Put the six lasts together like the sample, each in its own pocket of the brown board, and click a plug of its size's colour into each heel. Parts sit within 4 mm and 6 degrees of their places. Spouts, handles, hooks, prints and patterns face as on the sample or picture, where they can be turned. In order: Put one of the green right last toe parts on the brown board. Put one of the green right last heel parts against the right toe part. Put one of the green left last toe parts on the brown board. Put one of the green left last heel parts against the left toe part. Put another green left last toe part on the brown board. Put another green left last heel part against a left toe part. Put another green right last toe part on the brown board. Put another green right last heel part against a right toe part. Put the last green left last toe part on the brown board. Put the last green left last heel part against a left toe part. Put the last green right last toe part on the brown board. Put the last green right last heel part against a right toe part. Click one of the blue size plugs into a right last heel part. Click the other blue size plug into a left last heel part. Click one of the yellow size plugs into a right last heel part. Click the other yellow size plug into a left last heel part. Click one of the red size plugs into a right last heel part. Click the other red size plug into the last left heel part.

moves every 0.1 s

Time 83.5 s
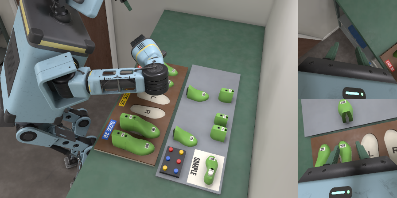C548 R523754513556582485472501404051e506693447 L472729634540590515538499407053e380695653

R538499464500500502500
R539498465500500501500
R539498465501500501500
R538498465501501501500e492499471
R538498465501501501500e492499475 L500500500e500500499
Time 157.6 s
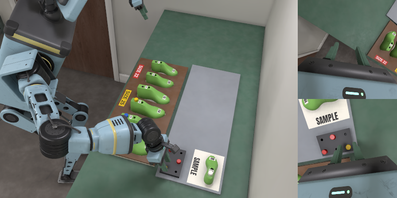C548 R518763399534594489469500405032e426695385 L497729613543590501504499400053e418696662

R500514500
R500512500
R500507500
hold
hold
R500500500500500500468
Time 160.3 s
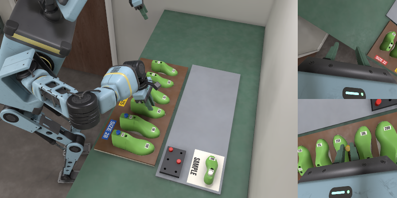C548 R503749464534593489469500405016e448682403 L497729613543590501504499400053e418696662

R488497551
R488495551e524490538
R488495551e522489540
R489495550e520491542
R490498544
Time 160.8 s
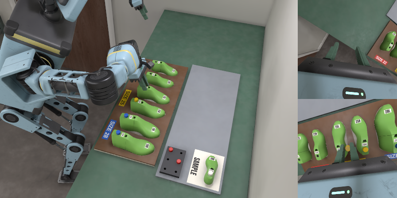C548 R496747494534593490469500405016e461678424 L497729613543590501504499400053e418696662

R492501534
R496505519
R499508507
R500509502
R500506501
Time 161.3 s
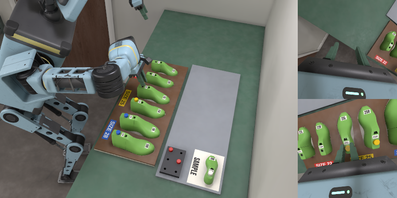C548 R495750502534594490469501405016e465679433 L497729612543590501504499400053e418696662

R500503501
hold
hold
hold
R499503500
R498506501
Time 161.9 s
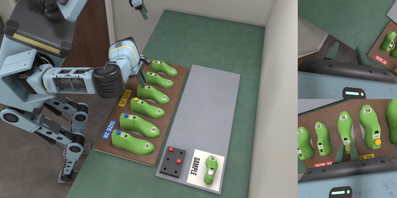C548 R494752502534594490469501405016e465680434 L497729613543590501504499400053e418696662

R498508501
R499507500
R500505500
R500504500
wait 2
R499508500
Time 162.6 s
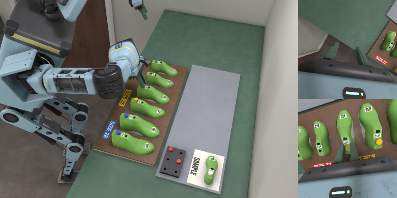C548 R494753502534593490469501405016e466681434 L497729613543590501504499400053e418696662

R499512500
R499515500
R499515500
R499516500
hold
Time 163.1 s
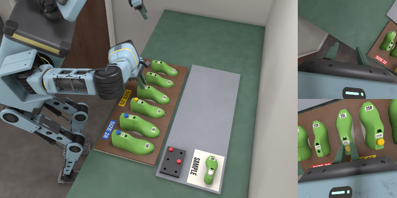C548 R494755502536593490469501405017e466682434 L497729613543590501504499400053e418696662

R500513500500500502500
hold
hold
R500508500
R500503500500500502513
R500502500
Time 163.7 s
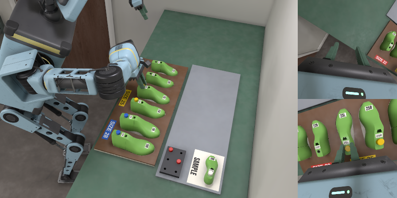C548 R494755502535593489469500405017e466682435 L497729613543590501504499400053e418696662

hold
hold
R500501500
R500494499e498493499
R501487496500500500503
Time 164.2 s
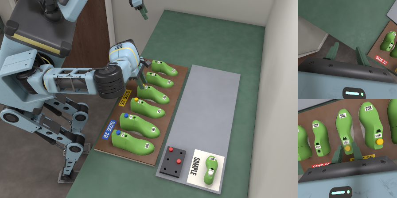C548 R494753502534593489469500405031e466681434 L497729613543590501504499400053e418696662

R506486486
R510489474
R515495463
R517500456e484503465
R518503453e482504465
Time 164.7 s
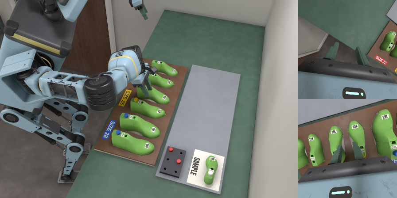C548 R501750484534593489469500405032e460680421 L497729613543590500504499400053e418696662

R518503453e480506464
R518503453e480507468
R518504452500500500500e479507470
R518503453e480506474
R518502453500500500500
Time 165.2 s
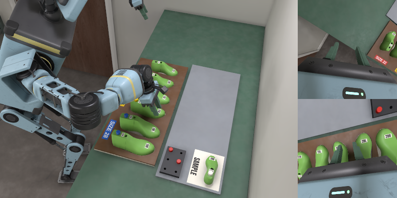C548 R511751458534594489469500405032e449684404 L497729613543590500504499400053e418696662

R518503453
R518503453
R518503452
R518503454e488504489
R517503458
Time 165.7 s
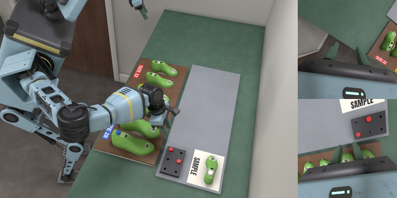C548 R520753434533594489469500405032e440688395 L497729613543590501504499400053e418696662

R515503463
R510509473
R506513482
R503514491
R501511497
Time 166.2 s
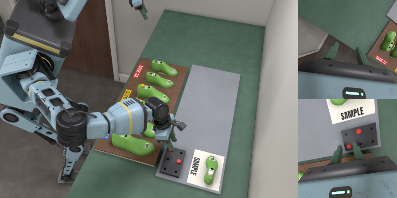C548 R525759421533594489469500405032e439691393 L497729613543590501504499400053e418696662

R500508500
R500505500
R500503500
hold
hold
hold
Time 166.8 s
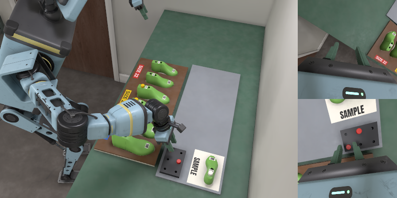C548 R525761421533594489469500405032e439692393 L497729613543590501504499400053e418696662

R500507500500499500500
R500513500
R500516500
R500513500
R500507500
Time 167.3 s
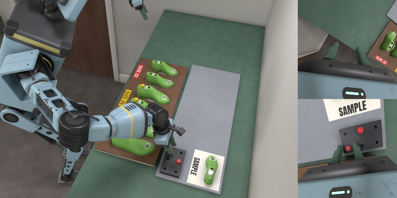C548 R525767421533594490470500405032e440694394 L497729613543590501504499400053e418696662

R500502500
R500500500
R500500500500500499468
hold
hold
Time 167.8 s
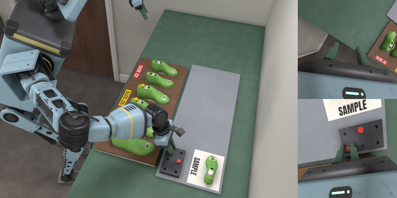C548 R525767421534593490470500405017e440695393 L497729613543590501504499400053e418696662

hold
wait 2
R500491500e500494500
R500482501e498491499
R498474508e498490500
R496471518501500501500e500488502
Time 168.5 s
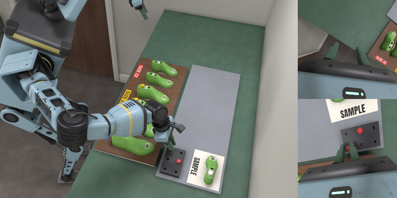C548 R524760422534593490470500405016e439692393 L497729613543590501504499400053e418696662

R494478534e508489508
R491489547e514491513
R490496553e519492518
R490497553e519493519
R489496553e520492522
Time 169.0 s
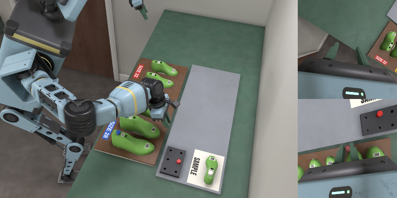C548 R520754446534594490470501405016e446686400 L497729613543590501504499400053e418696662

R489496553500500500500
R489496553
R490497553
R490496553e522493535
R490496553e520490537
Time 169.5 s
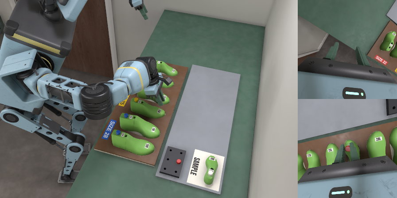C548 R514751476534594490470501405016e458683416 L497729613543590501504499400053e418696662

R489496552
R489496552500500500500
R490496552
R490496553
R490496553e511497548
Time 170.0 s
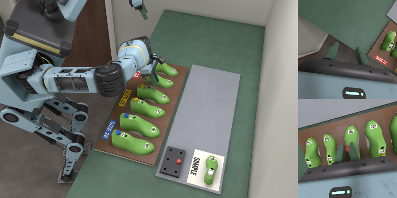C548 R508749505534594490470501405016e467681438 L497729613543590501504499400053e418696662

R490496552e508497548
R491498544e505500540
R493501533e503502532
R496505520
R499508509
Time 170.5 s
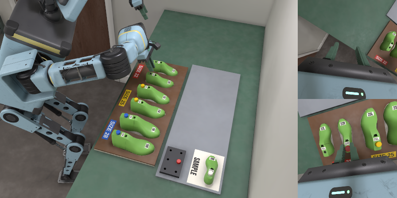C548 R504749526534594490470501405016e470680458 L497729613543590501504499400053e418696662

R500509502
R500506501
hold
R500501500
hold
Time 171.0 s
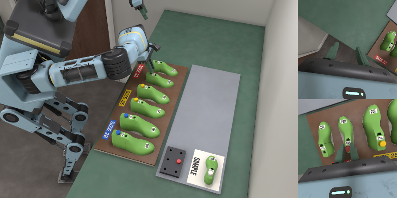C548 R504752527534594490470501405016e470682459 L497729613543590501504499400053e418696662

hold
R500502500499501500500
R499505500
R499507500
R500507499
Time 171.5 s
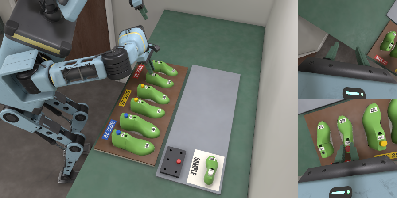C548 R504754527534594489469500405016e471683459 L497729613543590501504499400053e418696662

R500506499
R500506500
R499506500
hold
hold
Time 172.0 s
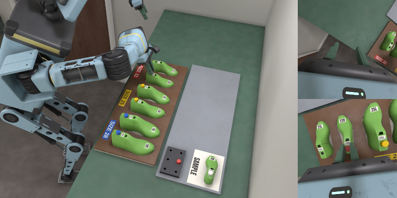C548 R504755527534593489469500405016e471684459 L497729613543590501504499400053e418696662

R500509500
R500513500
R500517500
R500519500
R500516500
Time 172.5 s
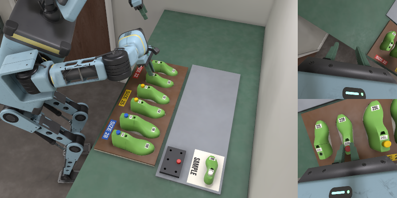C548 R504757527535593489469500405017e471685460 L497729612543590501504499400053e418696662

hold
hold
R500508500
R500503500500499502513
R500502500
hold
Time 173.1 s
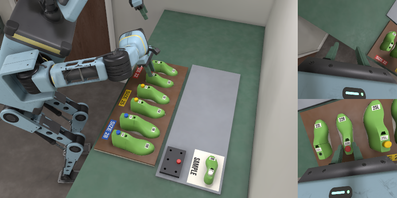C548 R504758527533594489470500405030e471685460 L497729613543590501504499400053e418696662

hold
R500498500
R500491499
R501485496
R504485484500498500503
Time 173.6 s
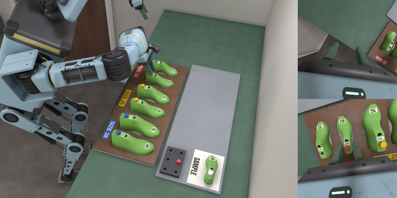C548 R504753525534594489470500405031e471684458 L497729613543590500504499400053e418696662

R506490471500497500500
R510496459500495500500e495495460
R512501452500494500500e492496454
R512503449500493500500e489499451
R512503449500493500500e487504452
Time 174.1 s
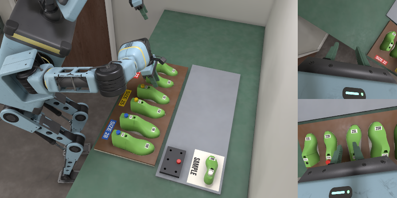C548 R510752501535593493481500402033e467681437 L497729613543590500504499400053e418695662

R512503449500494500500e484505453
R512503448500494500500e482504457
R513502449500493500500e480505459
R513502449500493500500e479504463
R512503448500494500500
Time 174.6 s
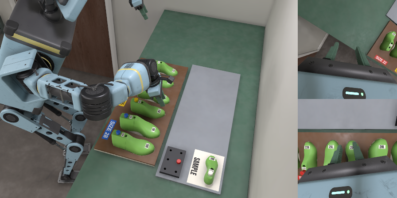C548 R517753472536593498493500400033e457684413 L497729613543590500504499400053e418696662

R512503449500494500500
R512503449500493500500
R513503449500493500500
R513502448500494500500e479506478
R512502449500494500500e481504482
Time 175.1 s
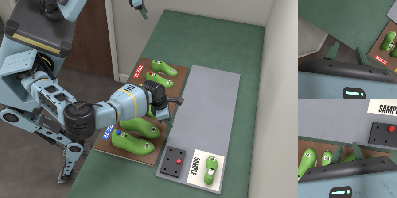C548 R524755444535594502505500400033e445689398 L497729613543590500504499400053e418696662

R512502449500493500500
R512503449500493500500
R513502448500493500500
R512503449499494499500
R511503456499494499500
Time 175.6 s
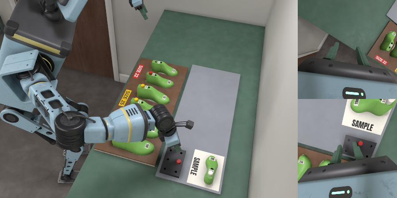C548 R530756416535594506518500402033e438693392 L497729613543590501504499400053e418696662

R508503464500495500500e500503499
R505506478500497500500
R503508491
R501508497
R501505498
